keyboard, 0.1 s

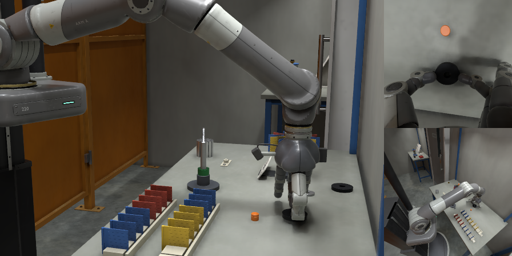R 239 416 1092, 0 100 0, 10 0 100, 47, tips 0 -38 160, 30 115 165, 0 33 161, -30 115 165. Base. Camera 1296, 0 20 98, 100 0 0

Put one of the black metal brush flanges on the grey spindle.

> a2 r7 w1 x15
